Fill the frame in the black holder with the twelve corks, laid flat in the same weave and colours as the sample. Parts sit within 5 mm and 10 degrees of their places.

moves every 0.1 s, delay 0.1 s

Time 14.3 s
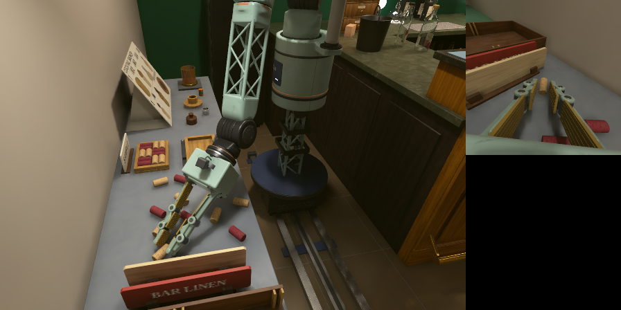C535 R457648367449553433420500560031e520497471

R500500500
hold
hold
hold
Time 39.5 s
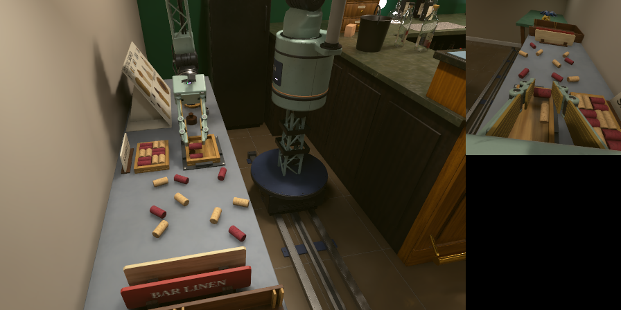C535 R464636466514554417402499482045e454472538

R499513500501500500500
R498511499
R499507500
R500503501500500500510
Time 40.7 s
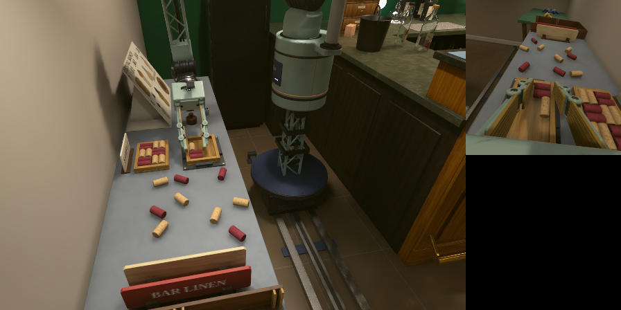C535 R463638466514554417401500483053e453474537

R490481465500510500500
R487489451500514500500
R485494444499517501500
R484499441499520501500
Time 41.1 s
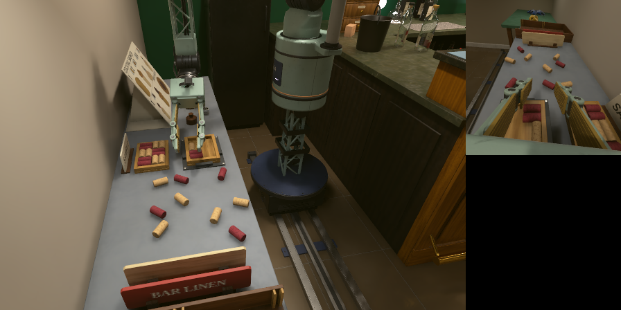C535 R458633447500554416400501501060e465469524

R484500442500521501500
R484499442500521502500
R484500442500521502500
R486501443500521502500
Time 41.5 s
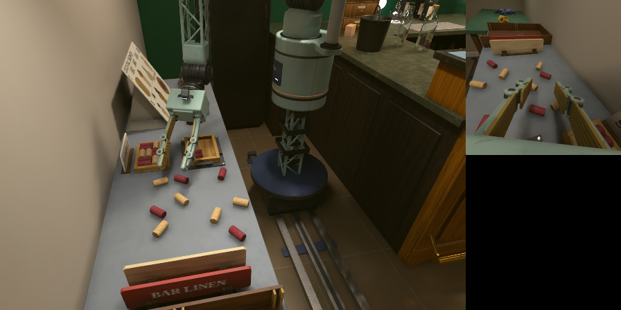C535 R451633425480554418403502525060e478470510

R486502446500520503500
R489504454500516503500
R491507463500513502500
R494511476500510502500
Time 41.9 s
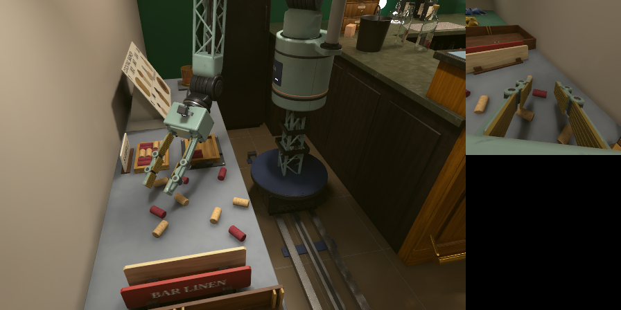C535 R446634404462553425411501546060e494474494

R497512486500507502500
R499508494
hold
R501500500500501500500
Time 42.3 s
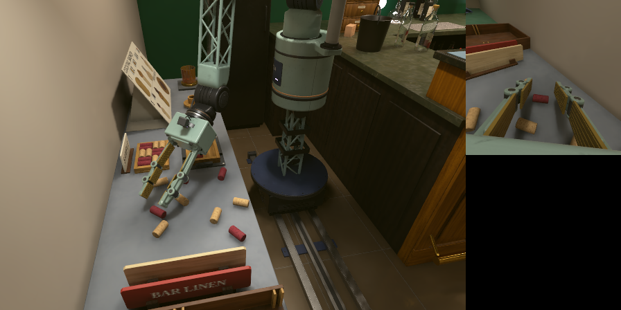C535 R444638398455553428415500553060e500480488

hold
hold
R500510499
R500519499
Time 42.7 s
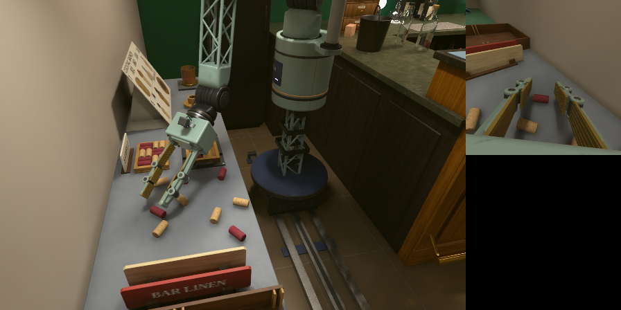C535 R444639398455553428415500553060e500481487

R500520499
R500514500
R500507500
R500503500500501500500
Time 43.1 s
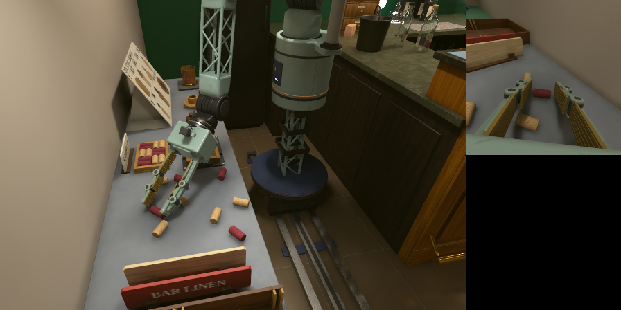C535 R444646398455553428415500553060e499486485

hold
R501500500500500500479
hold
hold
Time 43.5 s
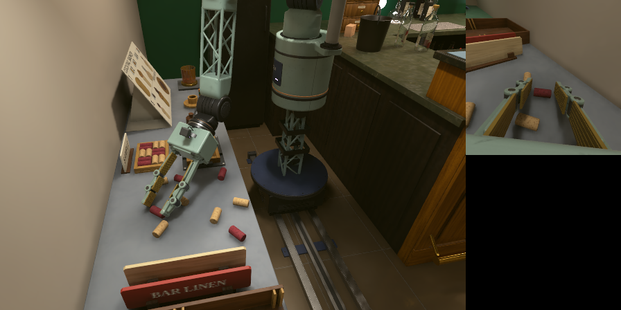C535 R444646398455553428416500554055e499487485

hold
hold
hold
R500500500500500500493
R500500500500500500504
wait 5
R500489501500499500500
R500477504500497500500
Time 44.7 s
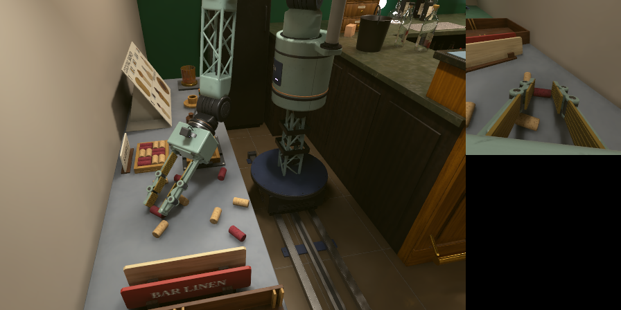C535 R444645398455553428415500553045e499486486

R502467516501494500500
R505466530501491499500
R507475546500488499500
R509488557500485499500
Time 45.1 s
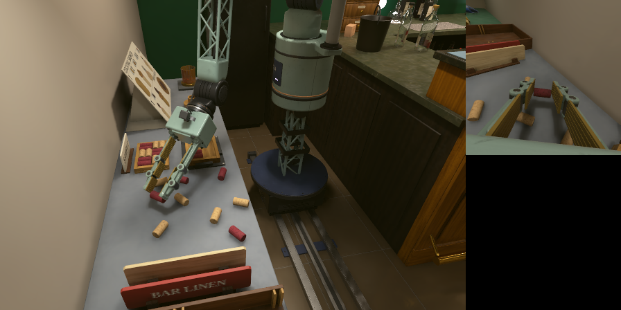C535 R446632408460553425411499546045e494471496

R509497561500484498500
R510499563500483498500
R511501564500482498500
R510501564500482498500
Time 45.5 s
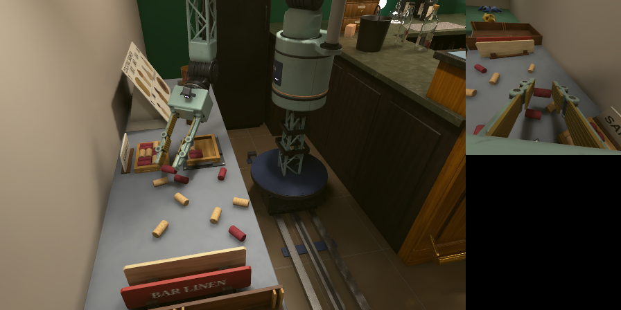C535 R450630431474555420404498530045e481467509

R511500564500482498500
R511500563500482497500
R511501564500483497500
R510502564501483498500
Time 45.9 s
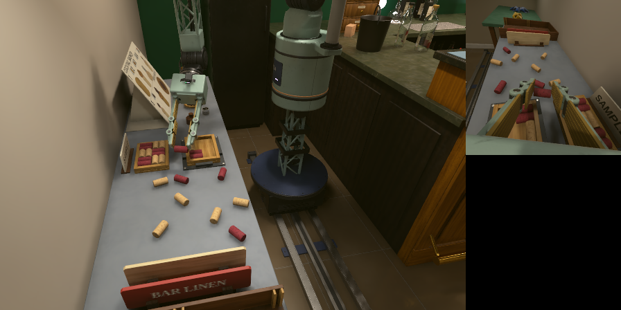C535 R455630462495555417400498504045e459465537

R510504559501485498500
R509508553501487498500
R506514537501490499500
R503519521501493499500
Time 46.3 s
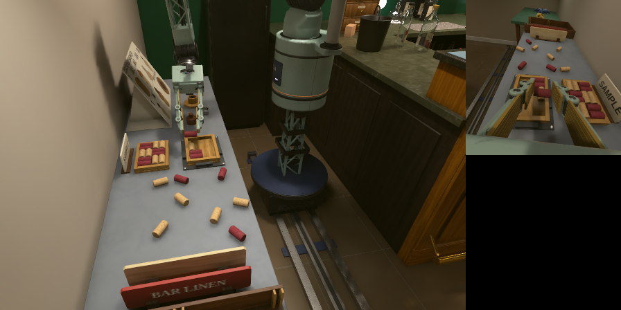C535 R459632486511555417401499486045e446468556

R501520508
R500517503
R499513501
R499510501
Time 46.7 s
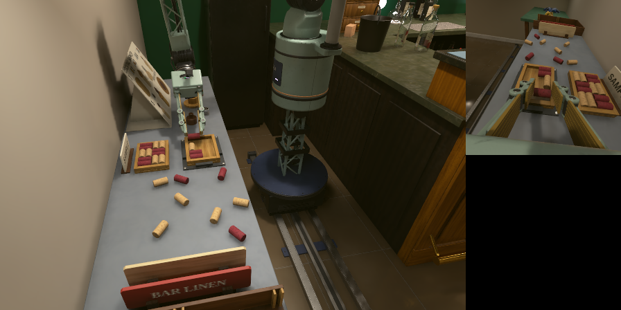C535 R459639489516555418402500481045e443474557

R499506501
R499503500500500500510
R500502500500500500508
hold
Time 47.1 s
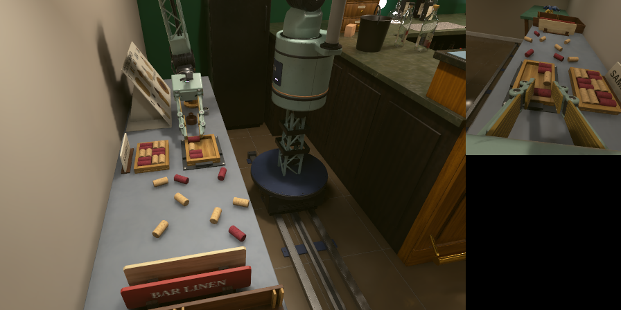C535 R459642490516556418402500481050e441477557

hold
hold
hold
R500490500500501500500
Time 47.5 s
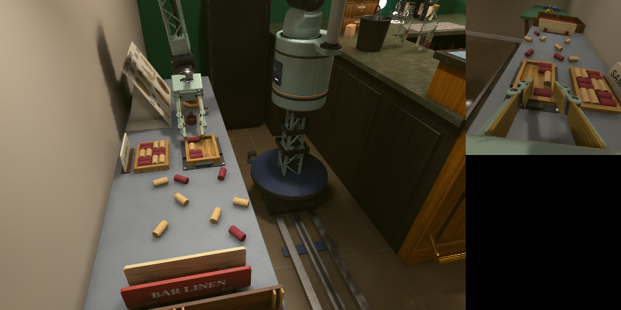C535 R459642490515556418402500481053e441477557

R500481496500502500507
R499477483500506500500
R497481466500510500500
R497488452500515500500
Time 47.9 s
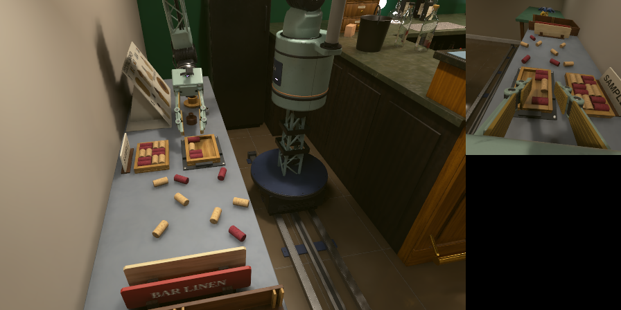C535 R458635485510556418401500488060e446471555

R497494445500518500500
R496499444499519501500
R496500446499519502500
R497500447499519502500
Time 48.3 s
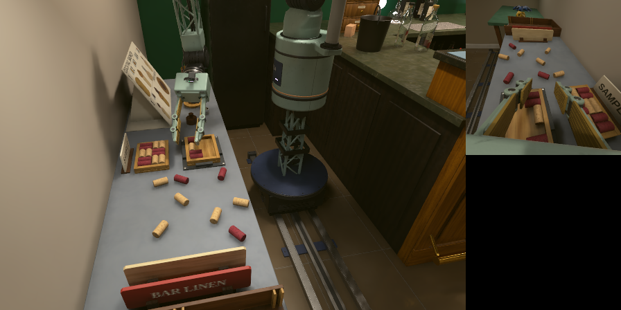C535 R457633459488556418401501515060e465467526

R497502447499518502500
R497505454499516502500
R498508462500514502500
R499510474500510502500
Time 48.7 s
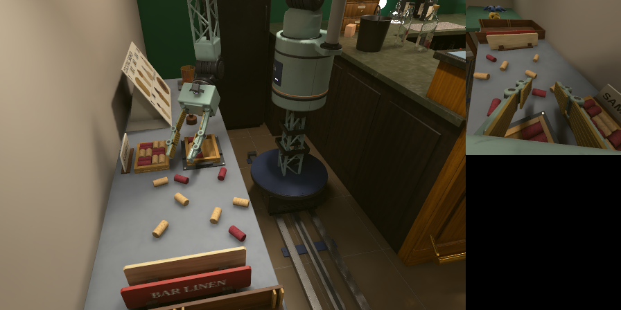C535 R456634440473555421406501533060e478469511

R499511484500507502500
R499509493500505501500
hold
hold
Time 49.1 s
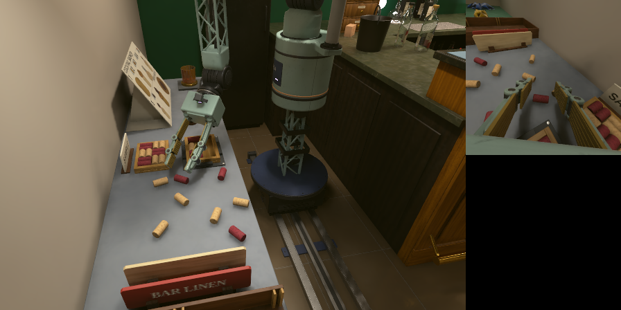C535 R456638434466555424409500541060e486473501

hold
R500510499
R501519499
R500520499
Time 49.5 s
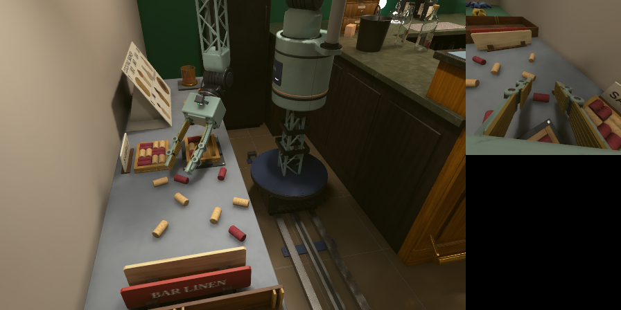C535 R456642434465555424409500542060e485477499

R500514500
R500507501
hold
hold
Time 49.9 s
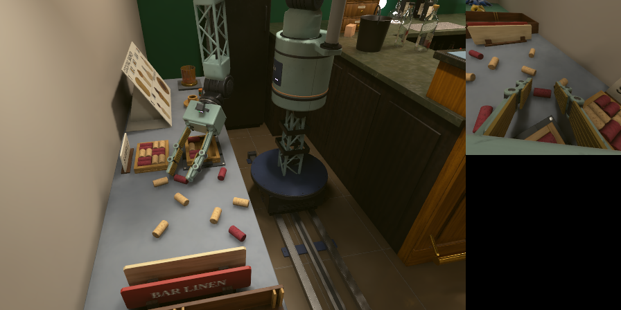C535 R456646434465554424409500542060e484482498

R500501500500500500479
hold
hold
hold
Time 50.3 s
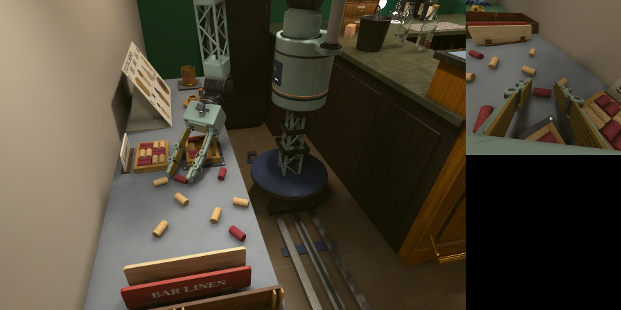C535 R456646434465554424409500542050e484482498

hold
hold
hold
R500500500500500500493
R500500500500500500504
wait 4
R500489501500498500500
R500477504500496500500
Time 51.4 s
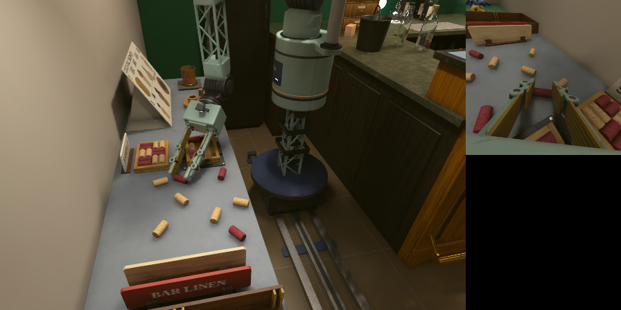C535 R456644434465554423409500541045e484480498

R501468516501491499500
R503467529501486499500
R504476543500483499500
R504487551499480498500
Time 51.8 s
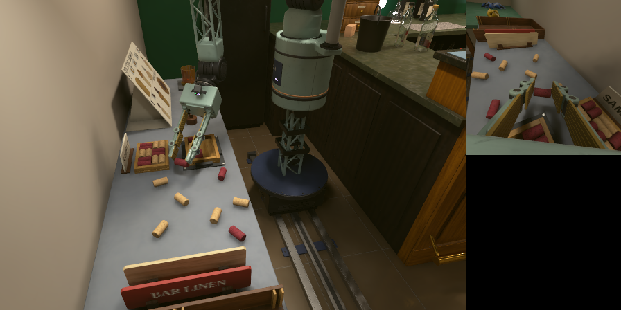C535 R457631446477556420404498526045e477466514

R504495555499479498500
R505498558499478498500
R506502557500479498500
R505507556500480497500
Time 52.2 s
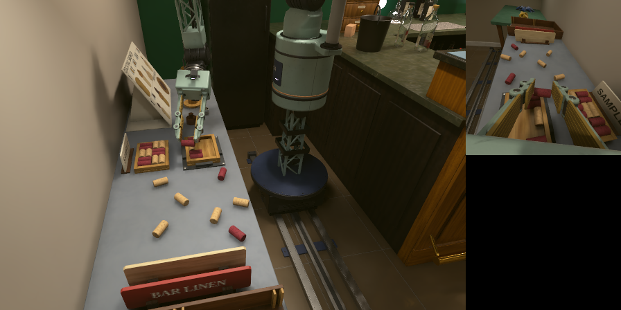C535 R459630467497556417400498502045e462465533

R505512546501484498500
R502517529501489498500
R501520513501493499500
R500519505
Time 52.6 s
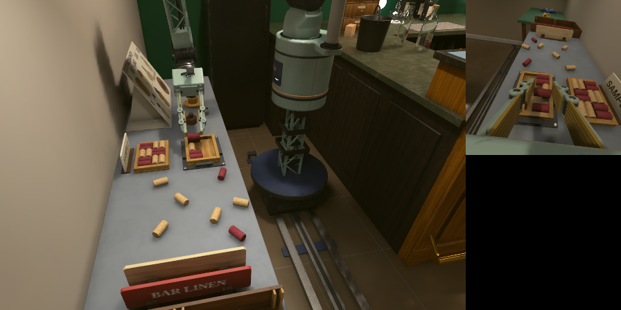C535 R461637484515556418402500482045e446472552

R499514501
R499511500
R499508500
R499505500
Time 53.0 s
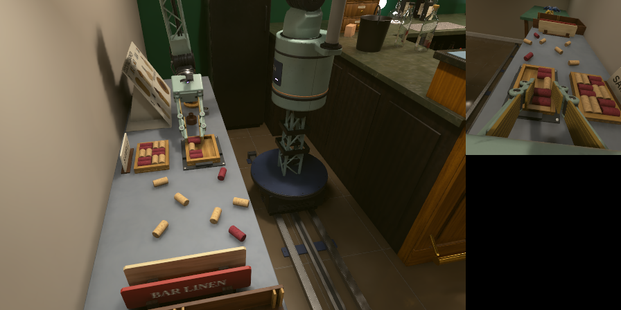C535 R460642484516556419402500481045e444476552

R500502500500500500510
R500501500500500500508
hold
hold
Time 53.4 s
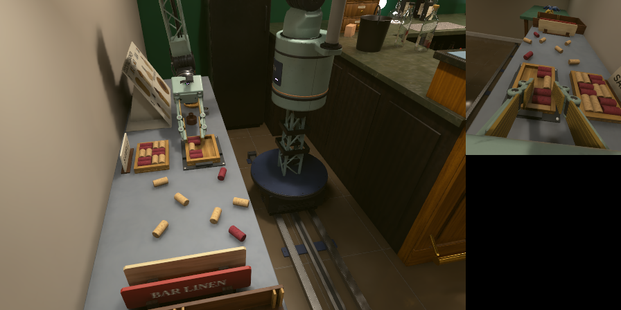C535 R460642484516556418402500481053e444477552

hold
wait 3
R500489500
R500476499500500500507
R497463495500499500500
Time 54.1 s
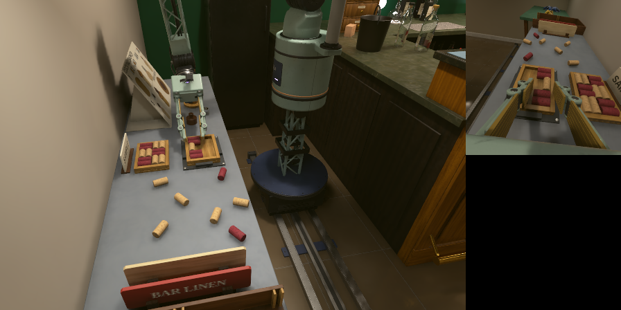C535 R460639484515556418402500481053e444476552

R492456488500498500500
R484455476500496499500
R478459465500495499500
R472472454499496500500
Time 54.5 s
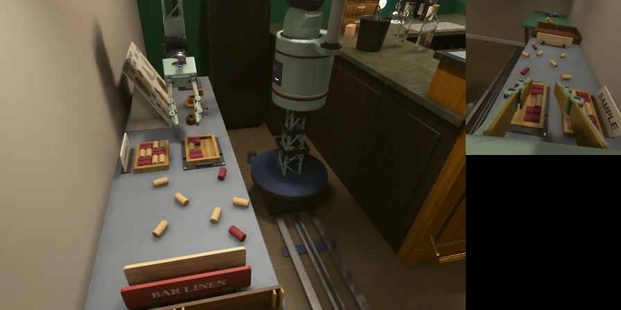C535 R453619474519556420403500477060e456455552

R471481448498496500500
R470491445498496500500
R471498444498496500500
R474501443498496501500
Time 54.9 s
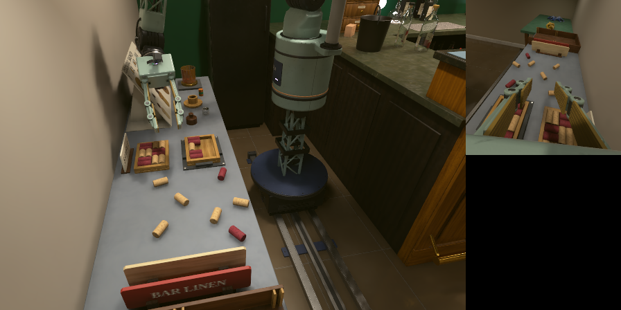C535 R441614451527556421405502468060e459459542

R477505444497496501500
R487522455497496501500
R496540469497497501500
R503546485496498501500
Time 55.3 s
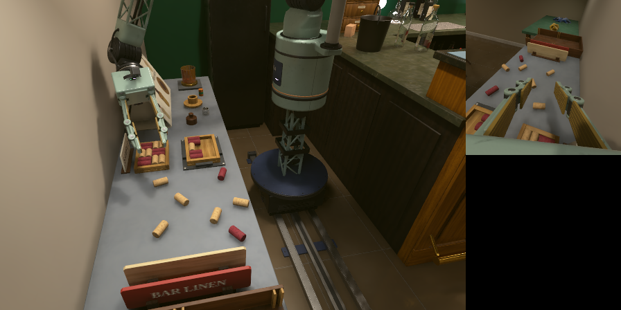C535 R435622431535555424409502459060e457476531

R506542499497499501500
R505533505498500501500
R503524504
R501513501499501500500
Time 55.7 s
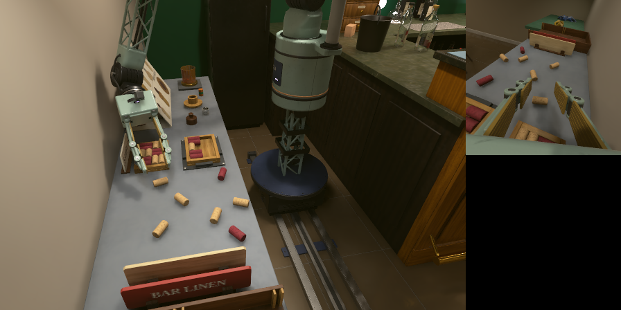C535 R437637431537553424410500457060e453488528

hold
R500500500
hold
R500502500
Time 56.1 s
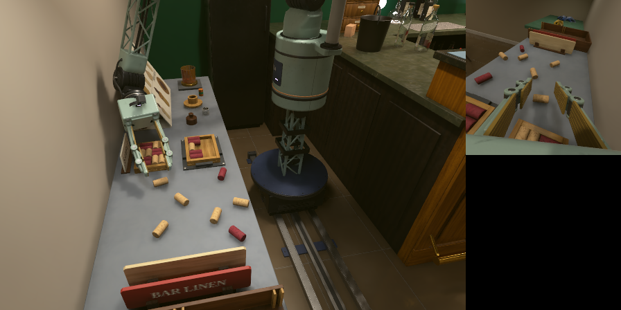C535 R437638431536553423409500457060e452489528

R501510500500499500500
R502517500500498500500
R501518500
R500514500
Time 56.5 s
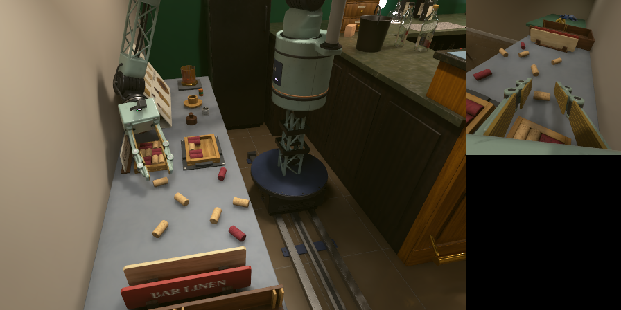C535 R437644431538553424410500456060e451495527

R500507500
hold
hold
R500500500500500501479
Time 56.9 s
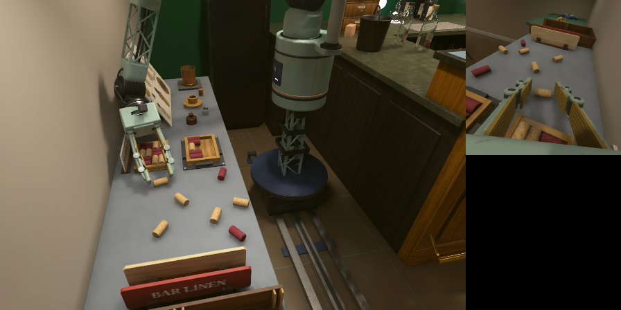C535 R437645431538553424410500456060e451496527

hold
R500500500
hold
hold
